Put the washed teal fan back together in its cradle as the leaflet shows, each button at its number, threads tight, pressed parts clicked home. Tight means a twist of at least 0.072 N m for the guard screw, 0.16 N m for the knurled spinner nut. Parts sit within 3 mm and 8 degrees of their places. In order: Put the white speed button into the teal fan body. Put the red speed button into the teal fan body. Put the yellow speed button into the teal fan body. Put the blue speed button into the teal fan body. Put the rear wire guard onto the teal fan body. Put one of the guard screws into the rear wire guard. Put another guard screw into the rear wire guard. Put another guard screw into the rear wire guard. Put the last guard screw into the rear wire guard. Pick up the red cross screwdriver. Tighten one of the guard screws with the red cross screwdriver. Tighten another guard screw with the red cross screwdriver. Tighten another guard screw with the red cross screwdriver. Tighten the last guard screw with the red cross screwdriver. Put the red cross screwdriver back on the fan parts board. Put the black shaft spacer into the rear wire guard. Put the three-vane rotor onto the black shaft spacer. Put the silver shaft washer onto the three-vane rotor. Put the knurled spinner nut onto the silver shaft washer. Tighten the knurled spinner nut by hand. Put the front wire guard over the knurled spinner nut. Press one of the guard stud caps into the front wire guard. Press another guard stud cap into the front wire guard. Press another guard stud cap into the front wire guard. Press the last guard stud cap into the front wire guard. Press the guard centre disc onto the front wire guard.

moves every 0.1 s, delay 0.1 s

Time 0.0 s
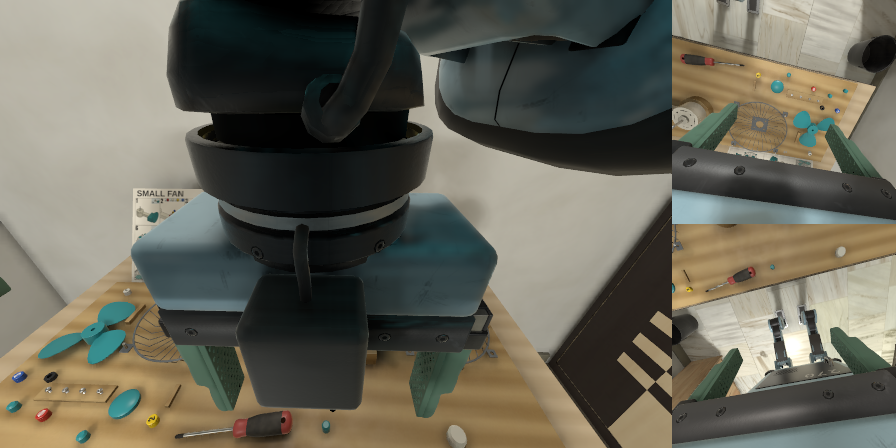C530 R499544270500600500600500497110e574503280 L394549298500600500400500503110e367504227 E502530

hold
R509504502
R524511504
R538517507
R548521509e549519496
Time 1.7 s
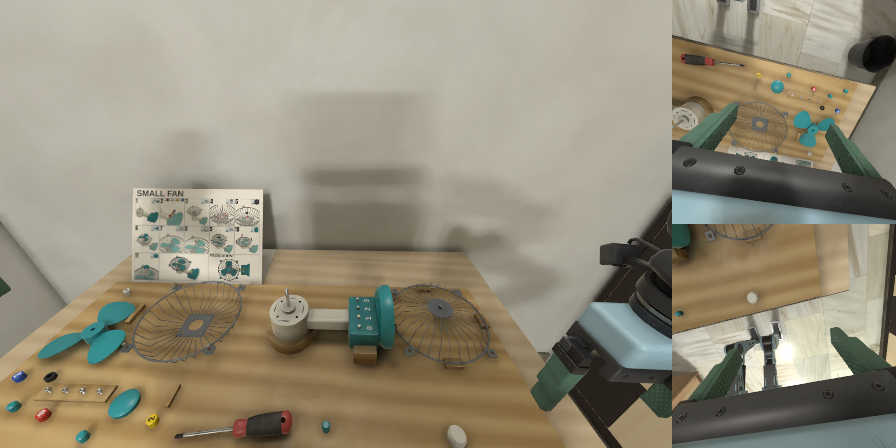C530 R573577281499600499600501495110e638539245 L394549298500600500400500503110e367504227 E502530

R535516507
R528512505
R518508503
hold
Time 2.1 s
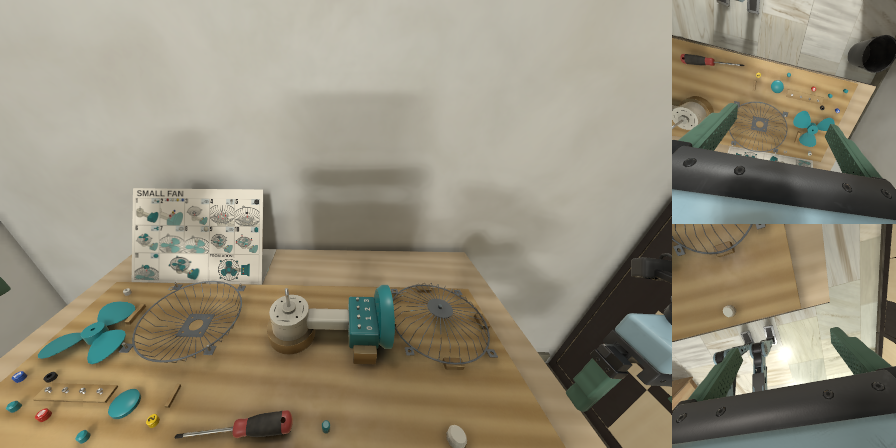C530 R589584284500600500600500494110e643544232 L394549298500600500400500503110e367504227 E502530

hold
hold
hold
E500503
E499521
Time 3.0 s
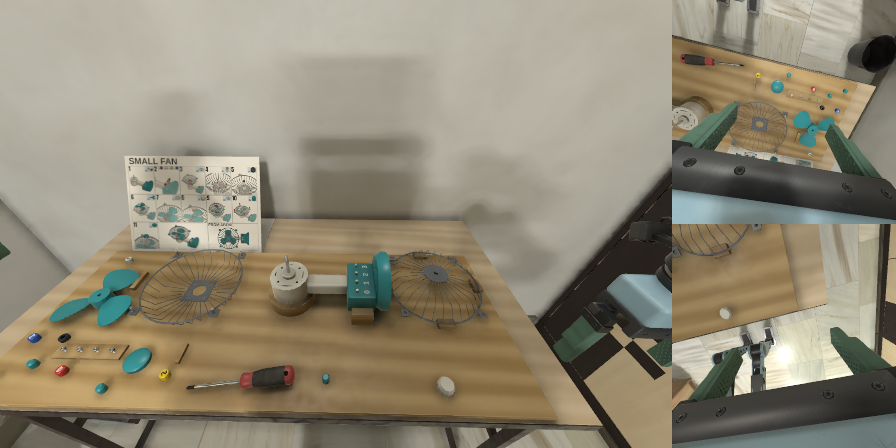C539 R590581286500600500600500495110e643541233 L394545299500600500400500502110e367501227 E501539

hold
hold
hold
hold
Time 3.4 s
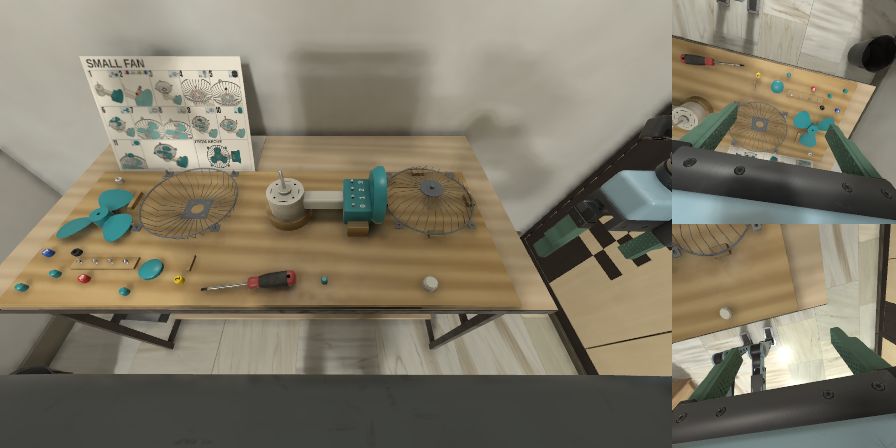C554 R589576291500600500600500497110e643536239 L393540300500600500400500501110e367495228 E500554

hold
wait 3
L499500499
L498501498500499500500
L496502497500498499500
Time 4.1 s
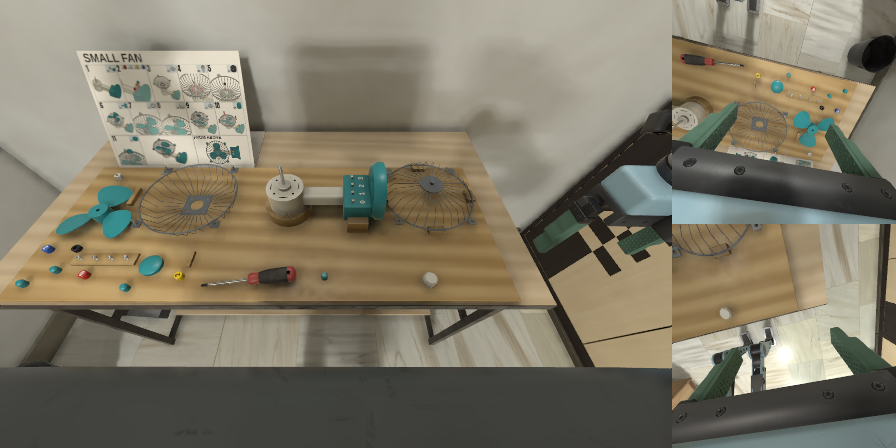C555 R589576291500600500600500497110e643536239 L392540300500600500400500501110e367495228 E500555

L493503495500497499500
L491504493500496499500e496505491
L491504491500496499500e495506489
L491506490500495498500e494510488
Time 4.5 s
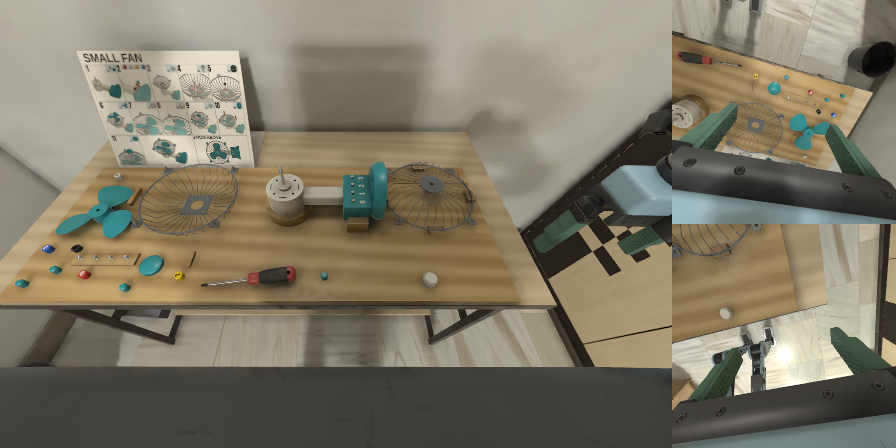C555 R589576291500600500600500497110e643536239 L389542298501600500400502496110e365498225 E500555

L490508490500495498500e493513488
L490510489500495498500e492515488
L491511489500494497500e491517488
L492513489500494497500
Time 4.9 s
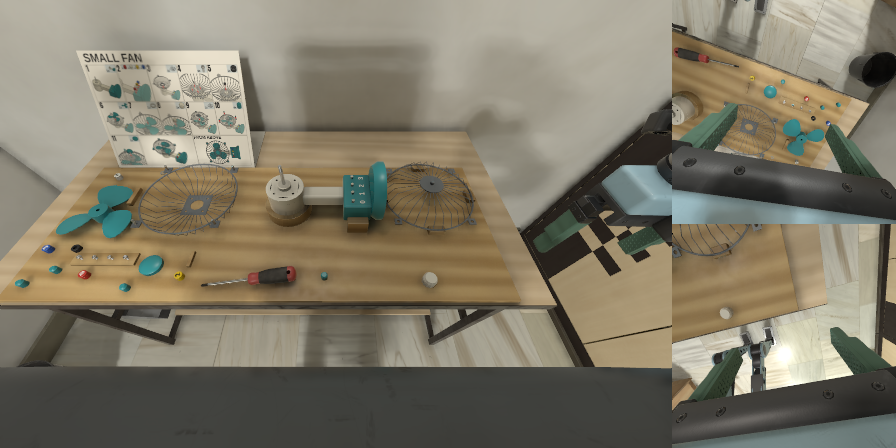C555 R589576291500600500600500497110e643536239 L385545293505600501401505488110e362503220 E500555

L495515489499495497500
L497516490499496496500e492523493
L500517492499497496500e492525495
L503518494499497496500e492526498
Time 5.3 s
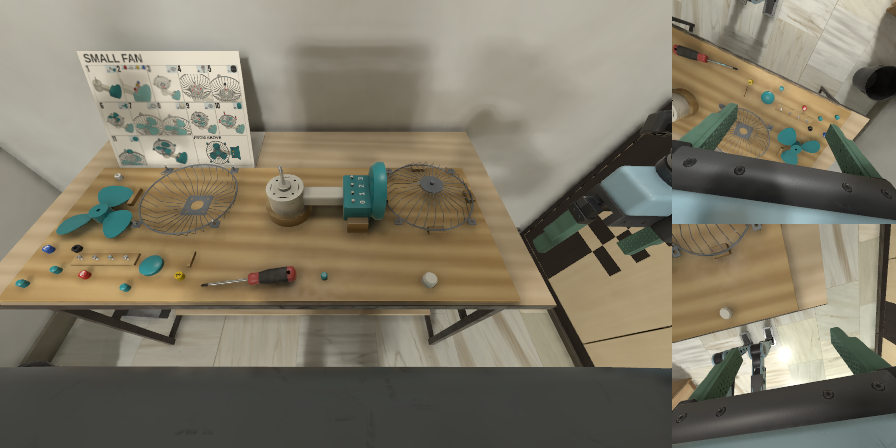C555 R589576291500600500600500497110e643536239 L383552289511599501402510481110e358512216 E500555

L505518495499498497500e493526501
L508517497499499497500e494526504
L512517499499500497500e495526507
L515516501499502497500e496524510
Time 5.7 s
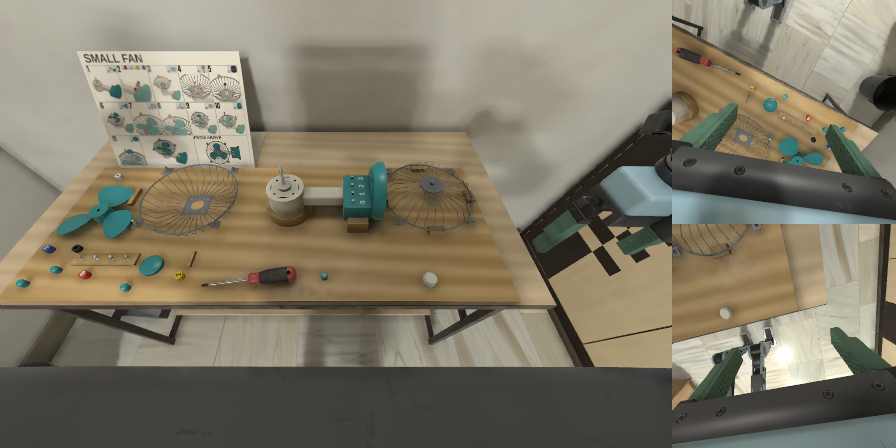C555 R589576291500600500600500497110e643536239 L386559287515599500404515478110e355524216 E500555

L516514503499503498500e497522514
L517512504499503499500e497521517
L519510505499503500500
L520508505500504501500
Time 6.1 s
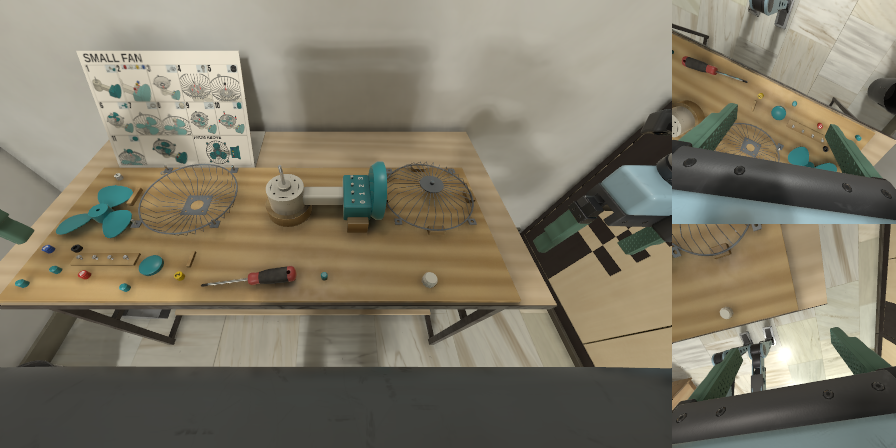C555 R589576291500600500600500497110e643536239 L393565288518598498403517482110e354533221 E500555

L520507505500504502500
L519505506500505502500
L517503506500505503500
L517501505501505504500
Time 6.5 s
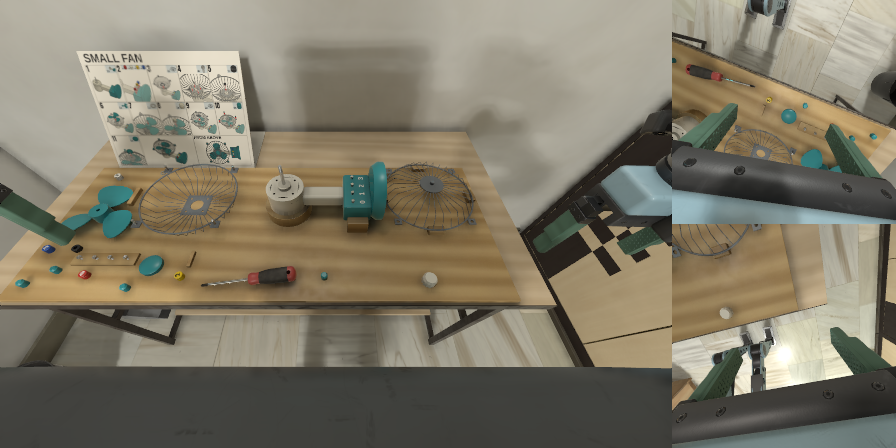C555 R589576291500600500600500497110e643536239 L402568291515599496402514489110e354539230 E500555

L516500505501504504500
L514500504501504504500e503496516
L512500503501504504500e501482509
L510498503502503504500e501481508
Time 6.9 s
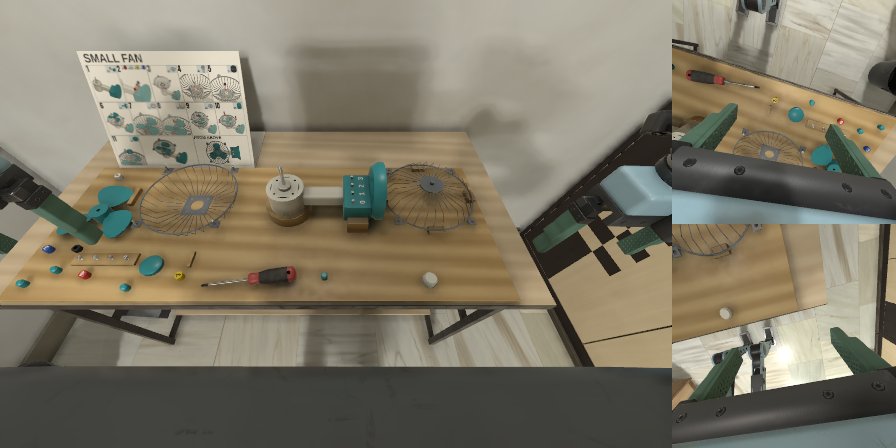C555 R589576291500600500600500497110e643536239 L408568292509600497401509494110e356543240 E500555

L509498503502503504500e503490510
L508498502501503504500e502495510
L506499502501502503500e502497508
L504499502501501502500e502496507
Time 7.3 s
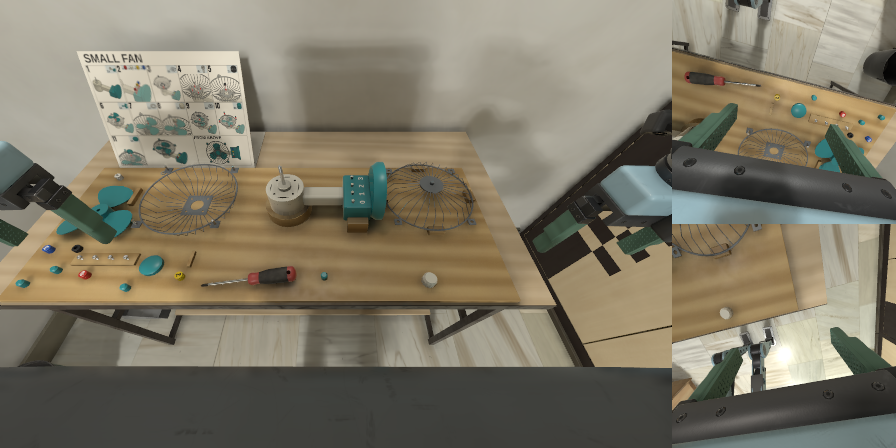C555 R589576291500600500600500497110e643536239 L412567293503600499400503499110e357538244 E500555

L503499501501501502500
hold
hold
hold
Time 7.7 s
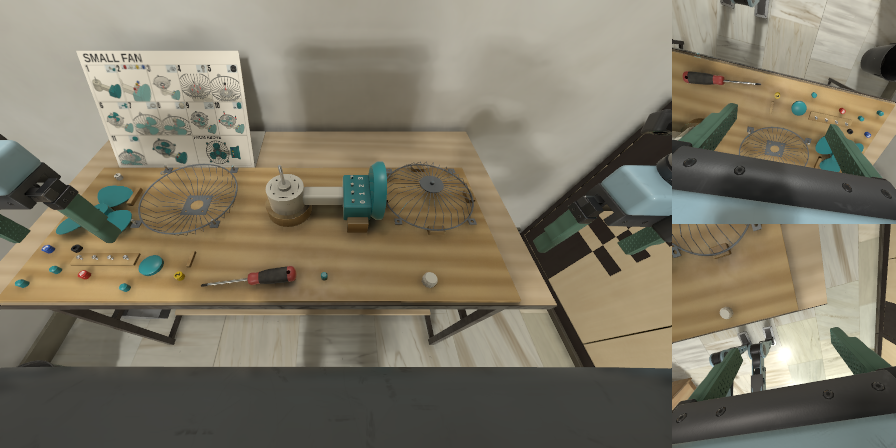C555 R589576291500600500600500497110e643536239 L413567294500600500400500501110e358536246 E500555

B502502500
B507507500
R500500501 B514514500
L498501502 B521521500
B527526500
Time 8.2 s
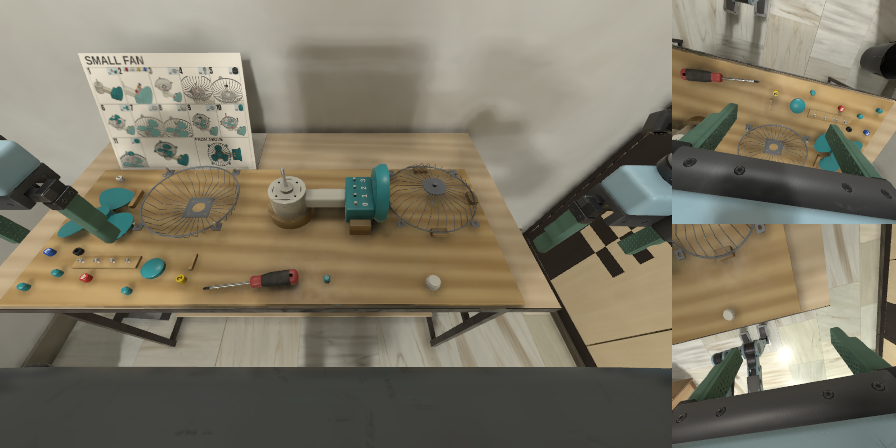C555 R589576291500600500600500497110e643536240 L413567294500600501400500501110e357537246 E500555

B532530500
B534533500
B535534500
B533532500
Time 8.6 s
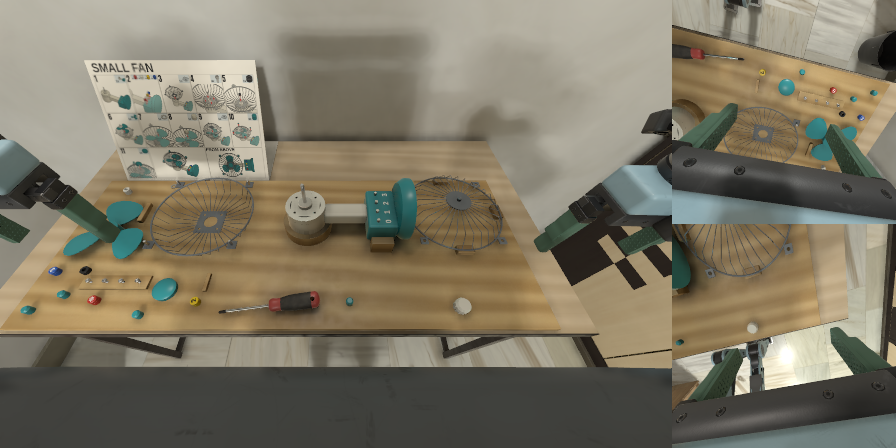C555 R589576291500600500600500497110e643536239 L413567294500600500400500501110e358536246 E500555

B530529500
B525525500
B519519500
B512512500
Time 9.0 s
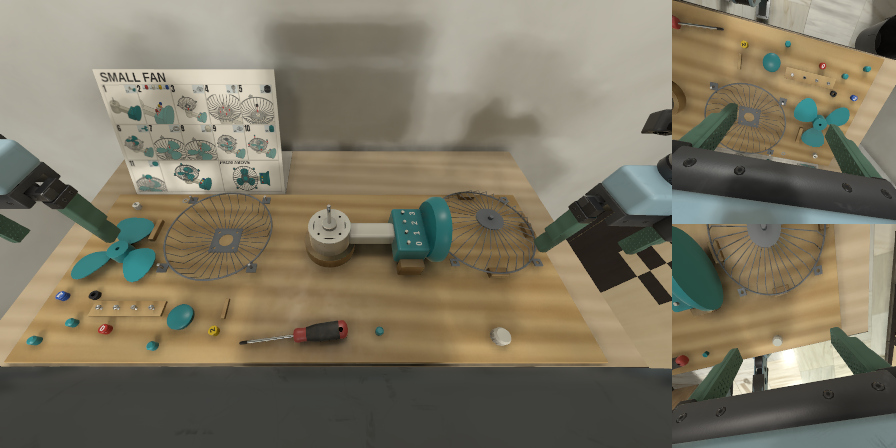C555 R589575291500600500600500497110e643536239 L413567294500600500400500501110e358536245 E500555

hold
hold
hold
hold
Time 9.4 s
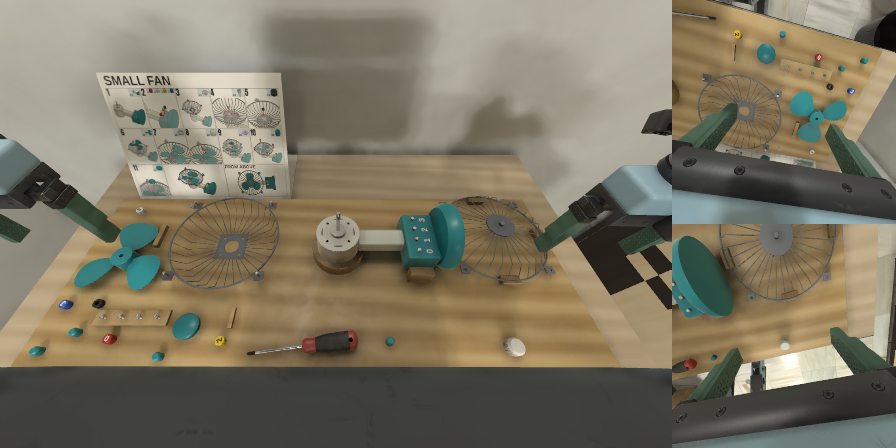C555 R589575291500600500600500497110e644536238 L413567294500600500400500501110e358536245 E500555

hold
hold
hold
hold
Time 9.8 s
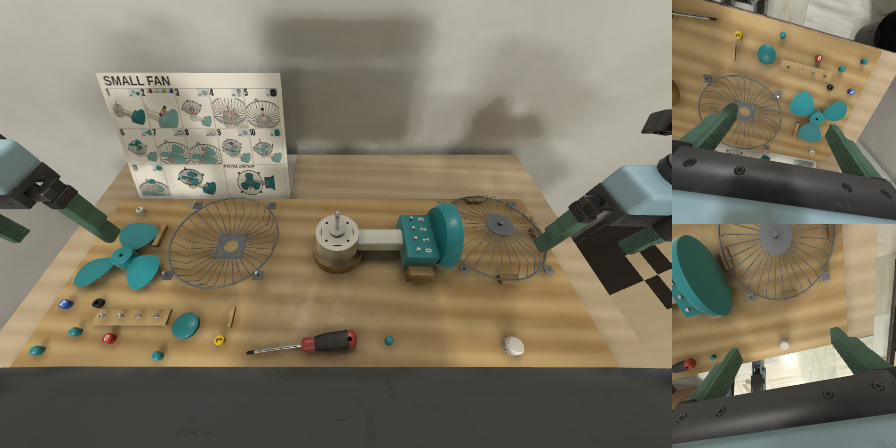C555 R589575291500600500600500497110e643536239 L413567294500600500400500501110e358536246 E500555

L493509511
L485518523500500500460
L478525532500500500460
L474529538500500500460
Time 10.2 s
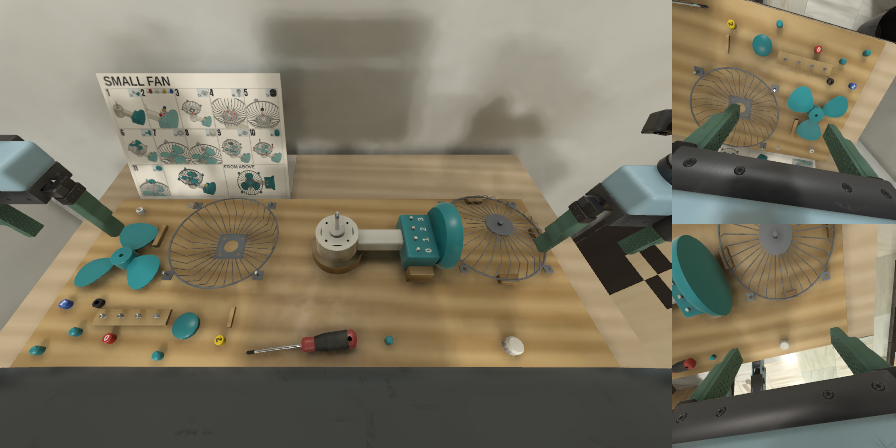C555 R589575291500600500600500497110e643536239 L410570299500600500400500501104e358538246 E500555

L473532540500500500460
L472532542501500500460
L472532542501500500472
L472533542
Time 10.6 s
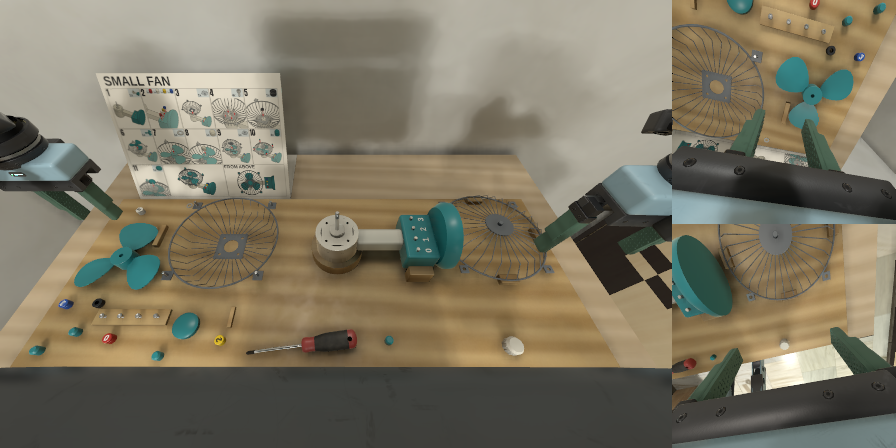C555 R589575291500600500600500497110e643536239 L397585318500600500400500501040e360542250 E500555

L472533542e511507523
L472533542
L472531542
L474531540
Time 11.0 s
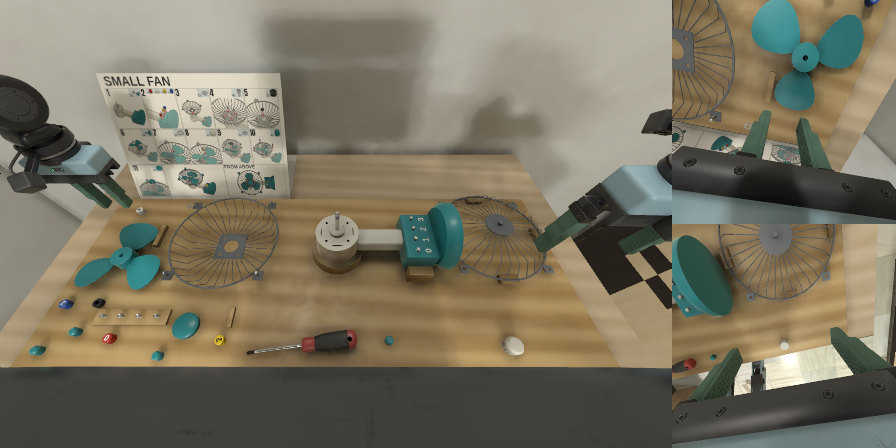C555 R589575291500600500600500497110e643536239 L387598333500600499400500501033e364546260 E500555

L477527536
L480523531
L484518525
L488514519
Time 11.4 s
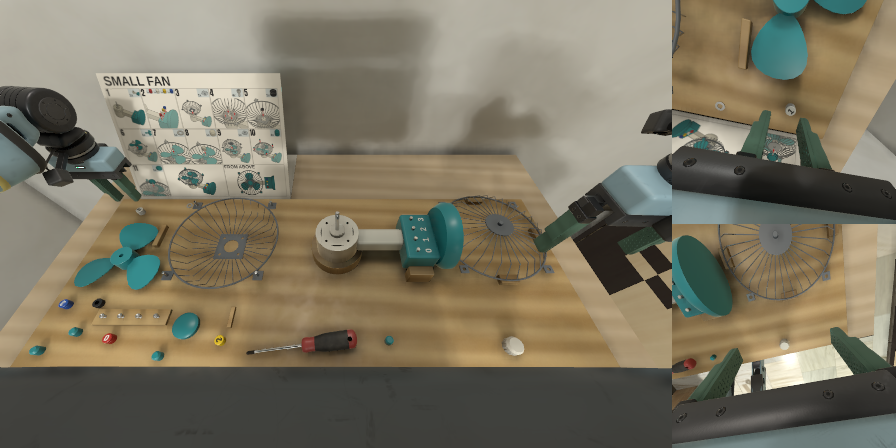C555 R589576291500600500600500497110e643536239 L377610348500600499400500501033e373550271 E500555

L494508511
L498502504
hold
hold
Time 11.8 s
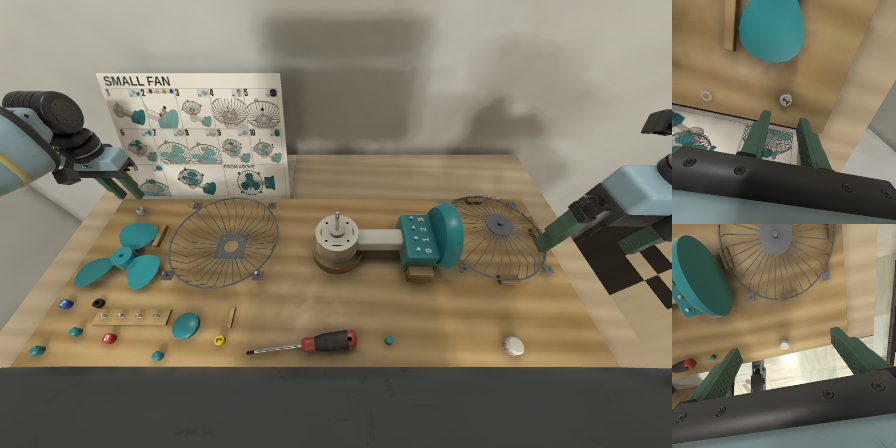C555 R589576291500600500600500497110e643536239 L373613353500600500400500501033e378552277 E500555

L501503497500511500500
L501506494500522500500
L500510492500527500500
L500513492501527500500e493502493
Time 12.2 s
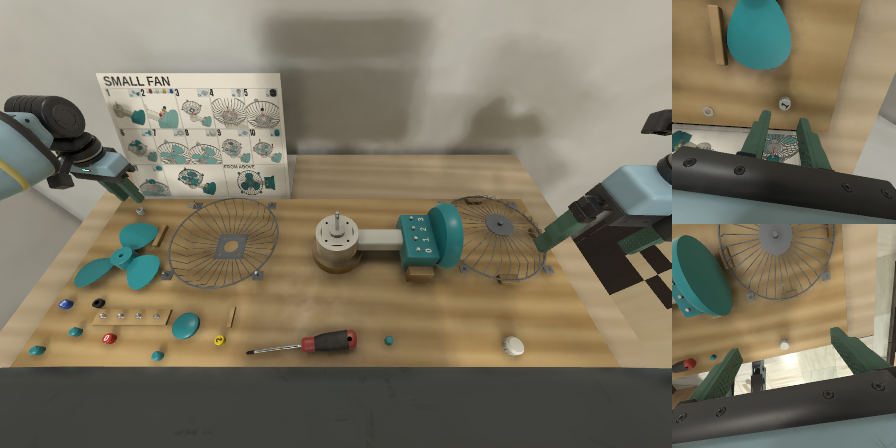C555 R589576291500600500600500497110e643536239 L374615352500600500402500522033e377553275 E500555

L501514494500519500500
L500512497500509500500
L500507499
L500502500
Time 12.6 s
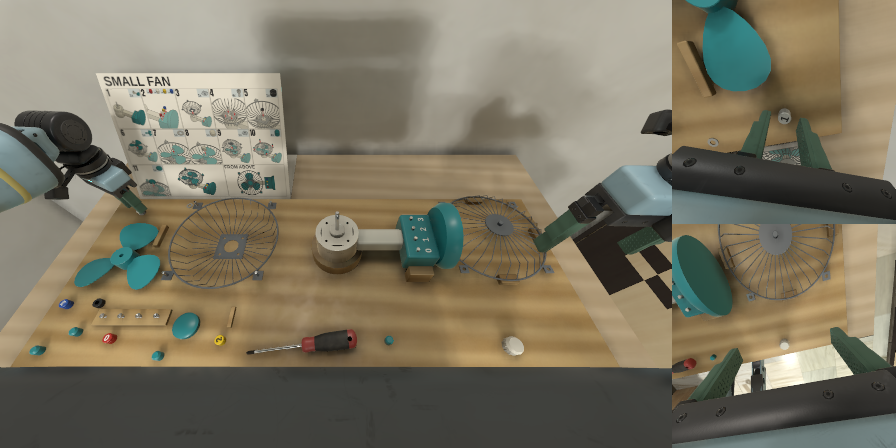C555 R589576291500600500600500497110e643536239 L374621349500600500410500544033e375554273 E500555

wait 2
L500501500
L500504500
L500506500
L500506500
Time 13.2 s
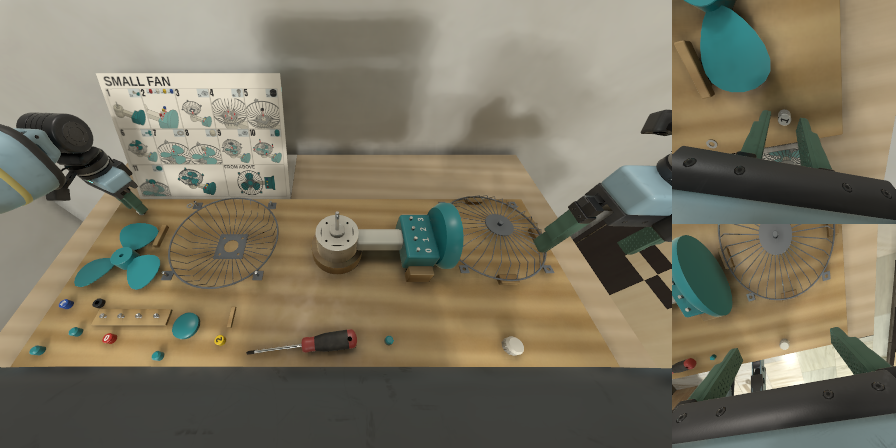C555 R589576291500600500600500497110e643536239 L374621350500600500410500544033e375555273 E500555

L500506500
L500506500
L500506500
L500505500
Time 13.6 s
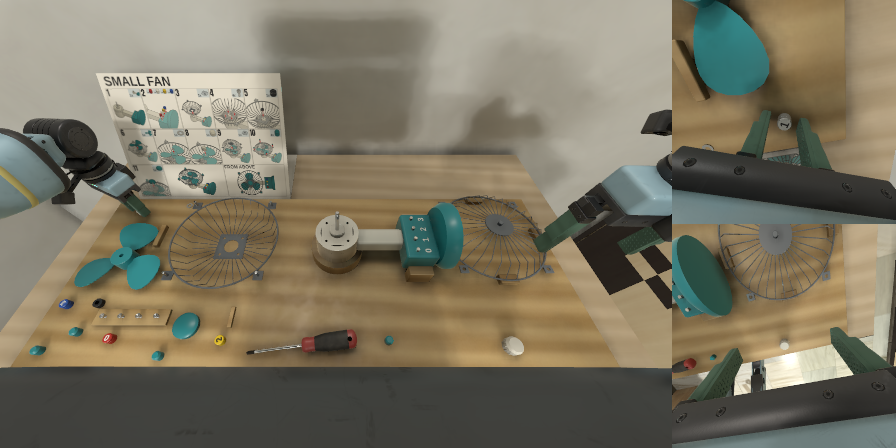C555 R589576291500600500600500497110e643536239 L374624349500600500410500544033e376556273 E500555

L500505500
L500506500
L500500500
hold
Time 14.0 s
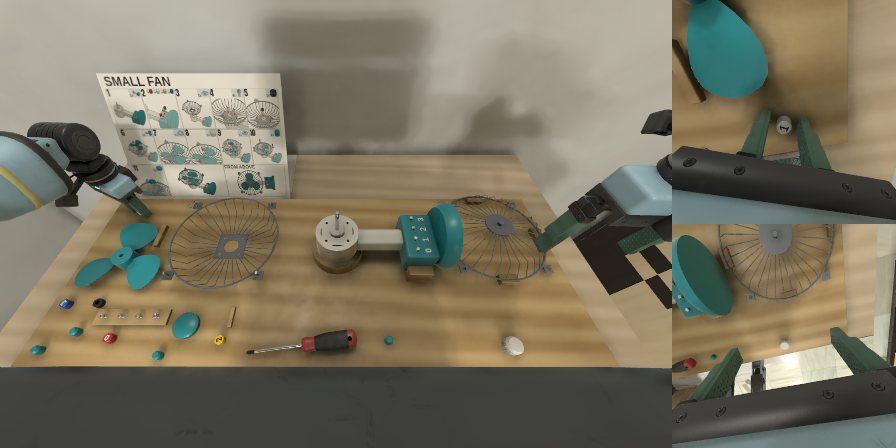C555 R589576291500600500600500497110e643536239 L373626350500600500410499543033e376557274 E500555

hold
hold
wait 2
L501498501
L501497501500500499467
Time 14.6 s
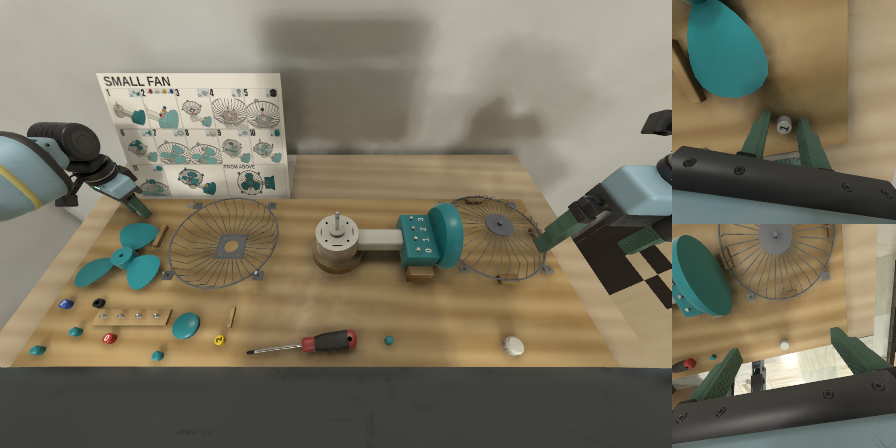C555 R589576291500600500600500497110e643536239 L374625349500600500410500544033e376556273 E500555

hold
hold
hold
hold
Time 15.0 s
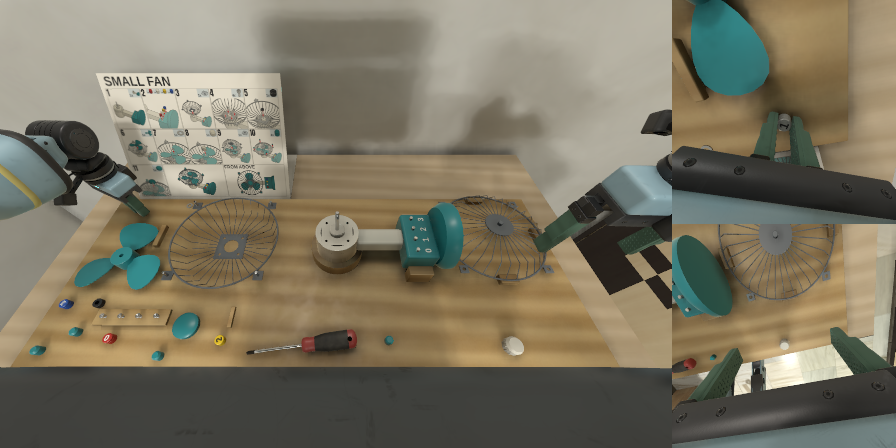C555 R589576291500600500600500497110e643536239 L374625350501600500410500544016e376556274 E500555

hold
L500489500
L500479500
L500474500
L499476500
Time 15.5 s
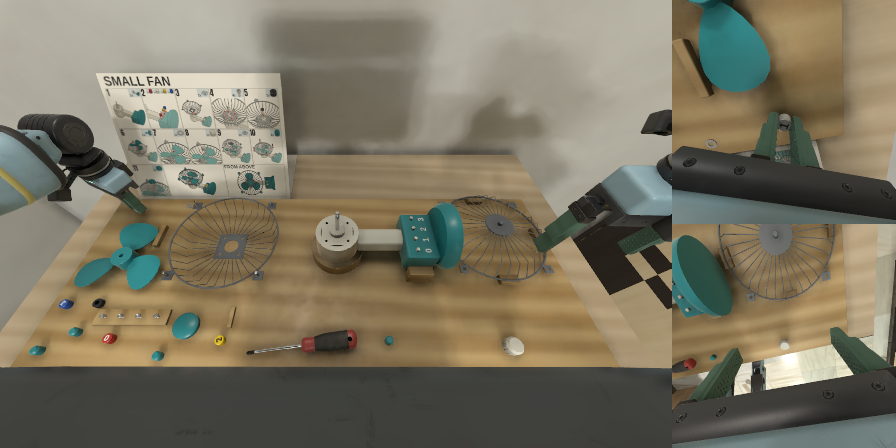C555 R589576291500600500600500497110e643536239 L374620350500600500410500544016e375555273 E500555

L499479500
L500484500
L501491500
hold
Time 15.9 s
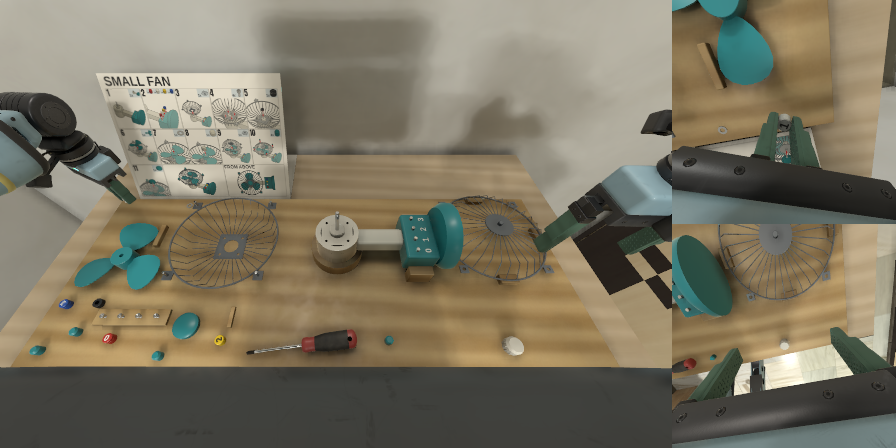C555 R589576291500600500600500497110e643536239 L374611350501600500410500543016e374551273 E500555

hold
hold
B498498500
L500500500 B494492500
B488484500
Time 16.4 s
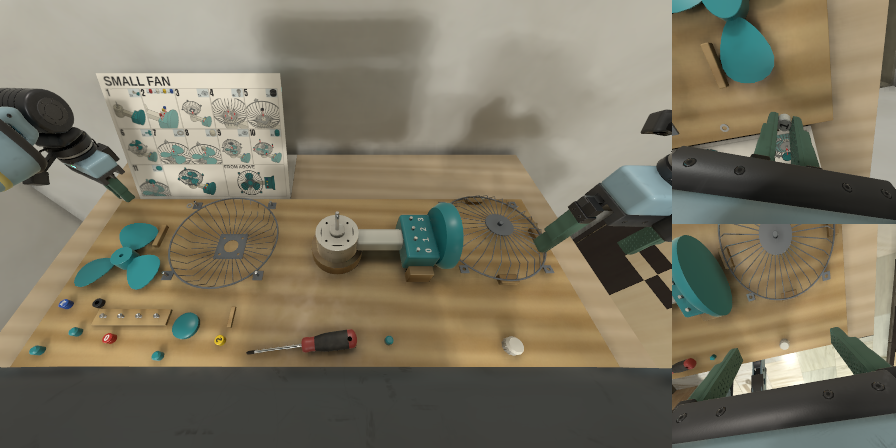C555 R589576291500600500600500497110e643536239 L374611350501600500410500543016e374551272 E500555

B482476500
B479472500
B478470500
B479472500
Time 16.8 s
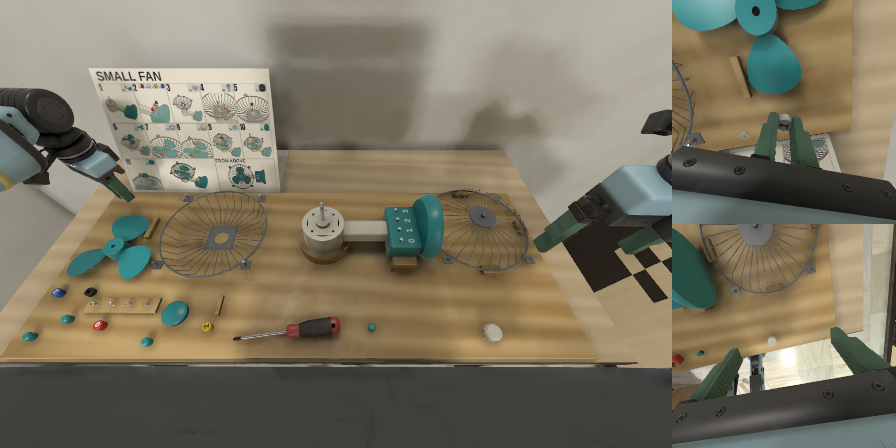C555 R589576291500600500600500497110e643536239 L374611350501600500410500543016e374551273 E500555

B481476500
B486482500
B493491500
hold
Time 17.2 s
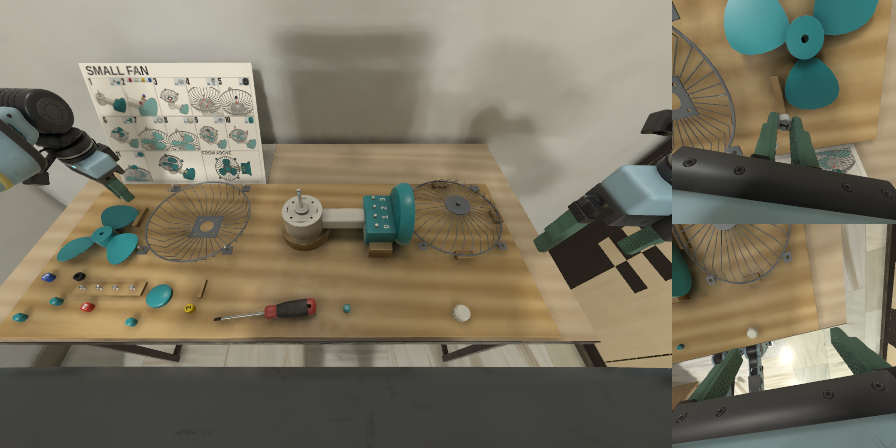C555 R589576291500600500600500497110e643536239 L374610350500600500410500543016e374551273 E500555

hold
hold
hold
hold
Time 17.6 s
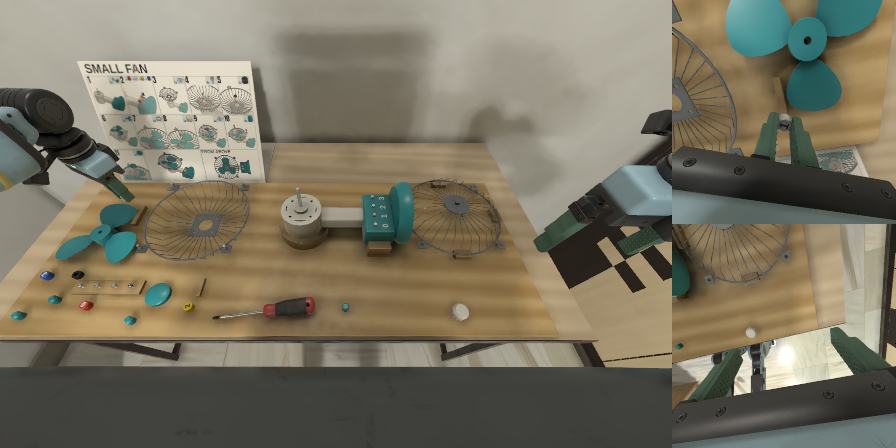C555 R589576291500600500600500497110e644536239 L374611350501600500410501543016e375551272 E500555

hold
hold
hold
hold
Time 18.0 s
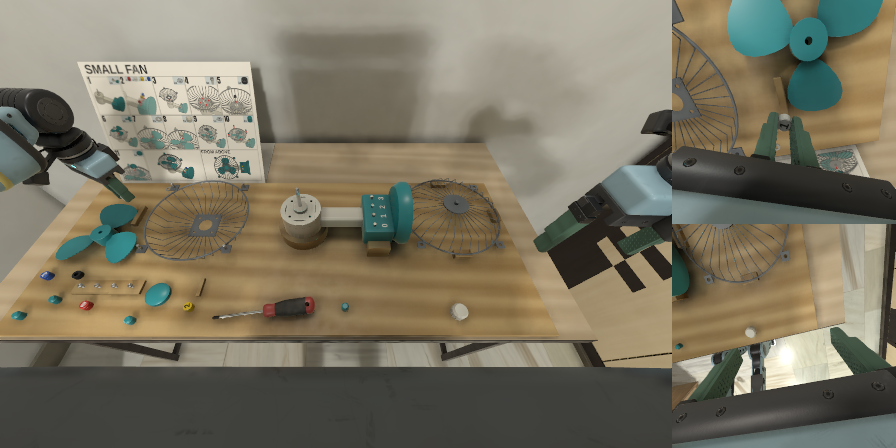C555 R589576291500600500600500497110e643536239 L374611350501600500410500543016e374551273 E500555

L516496497500508500500
L532492495500516500500
L545488493500522500500
L553485491500526500500
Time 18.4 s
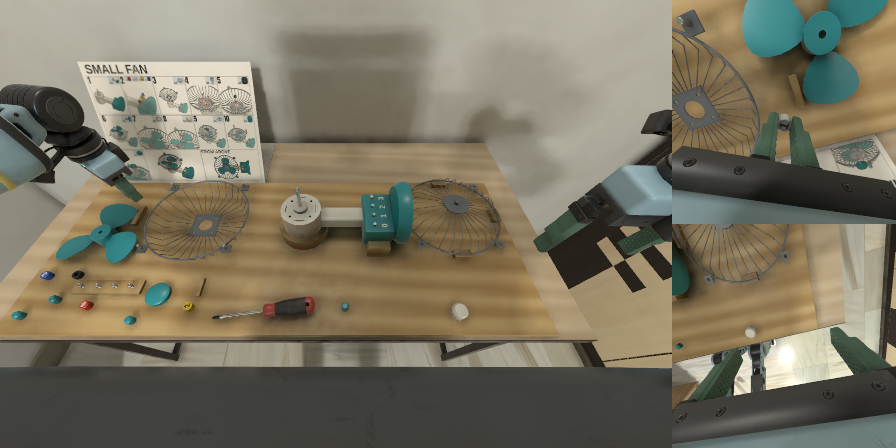C555 R589576291500600500600500497110e643536239 L383608348500600500418500557016e373551272 E500555

L557484490500528500500
L558485491499529500500e507495509
L557485491499528500500e510493513
L558484491500528499500
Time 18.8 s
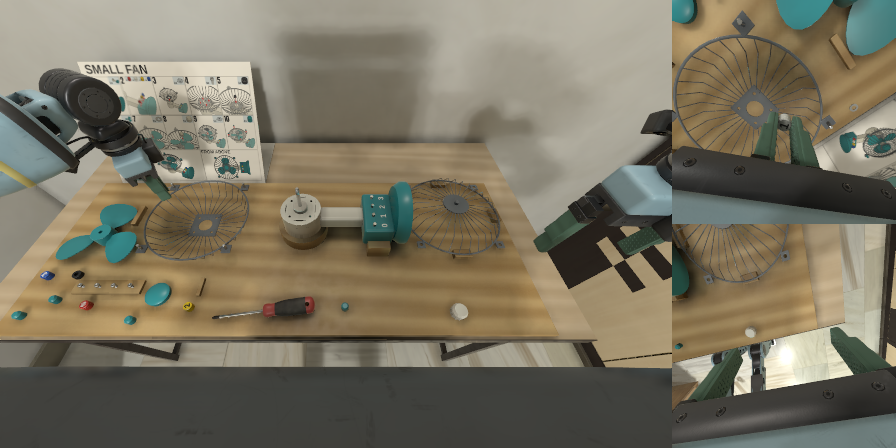C555 R589576291500600500600500497110e643536239 L404603345500600500444500583016e374550273 E500555

L558485490500529499500
L558485491500529500500
L558485491500529500500
L558484491500528500500e525493522
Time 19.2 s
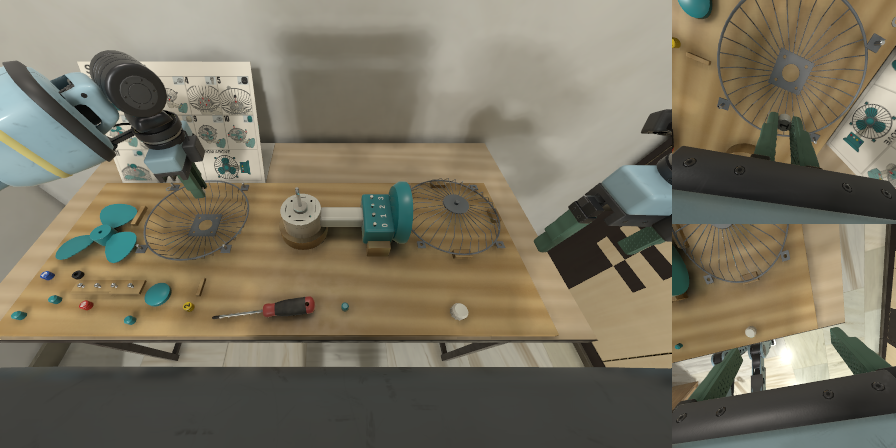C555 R589575291500600500600500497110e643536239 L432595340500600500488500599016e381548280 E500555

L557484491500528500500e529492523
L557485491499528500500e532492523
L558486491499529500500e535493522
L558486491500529500500e538493521
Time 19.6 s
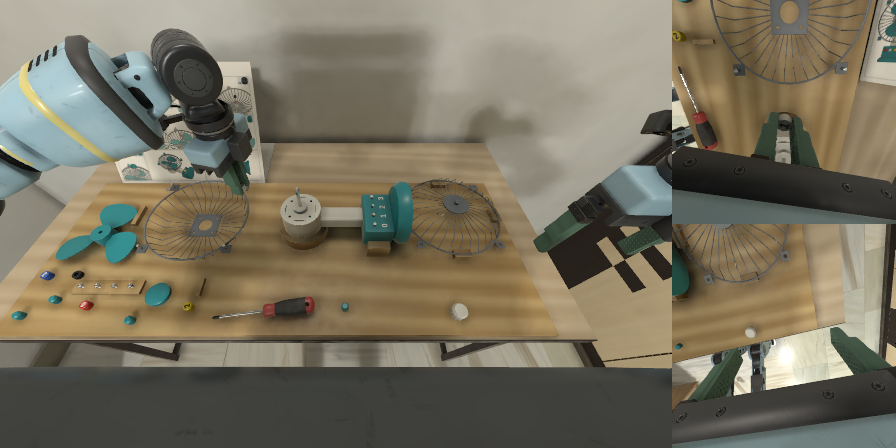C555 R589576291500600500600500497110e643536239 L457588335500600499530501595016e393545290 E500555

L558487491500529499500e540494519
L559492490500529499500e544495518
L560496491500529499500e545496515
L559500491500529500500e547498512
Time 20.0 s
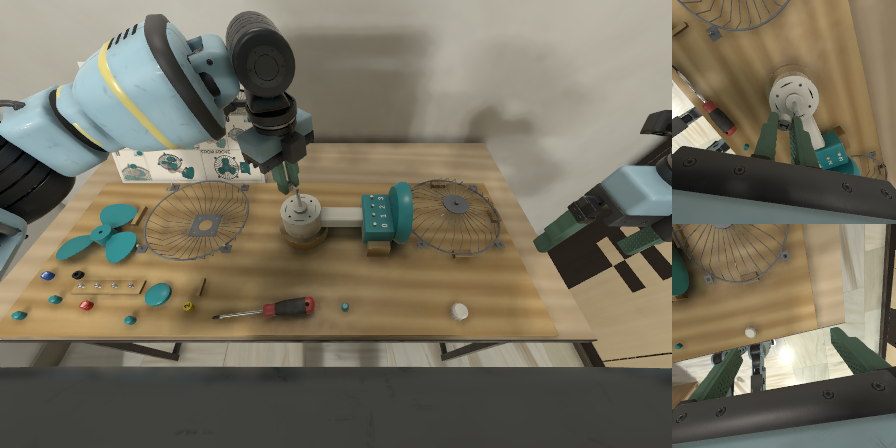C555 R589576291500600500600500497110e643536239 L482584331500600500568500573016e411543298 E500555

L559503491500529500500e549499509
L559505490501529499500e552499507
L558507491501528499500e551500503
L554510492500526499500e548503499
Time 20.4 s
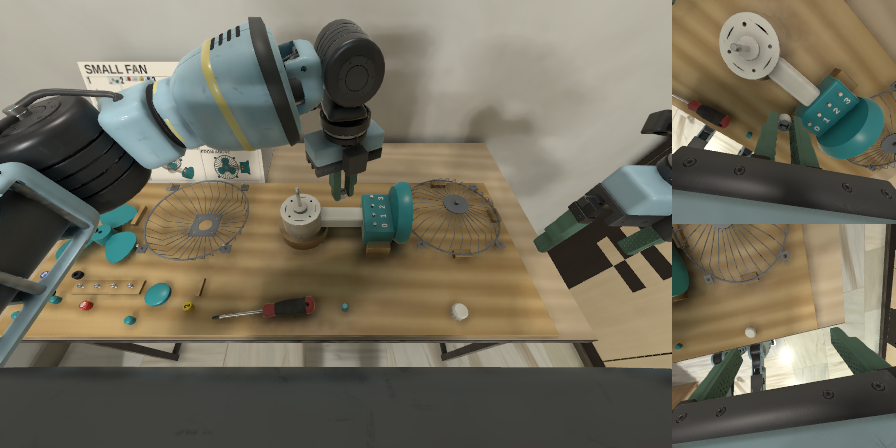C555 R589576291500600500600500497110e643536239 L505585327500600499591500542016e433542302 E500555

L539520494500519500500e535508497
L522530496500512500500e519515497
L509530499e507515498
L503524500
